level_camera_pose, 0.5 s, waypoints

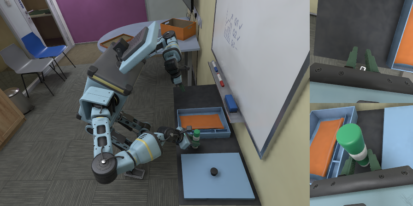R 122 797 571, 73 66 20, 25 2 -97, 32. L 104 743 976, 33 94 -1, -5 0 -100, 21. Base. Camera 855, -8 65 75, 99 13 0
R530699393573566520525502403032 L526686494533594499495500400021 B500500500

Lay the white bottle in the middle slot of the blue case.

R530683394542590512515506401026
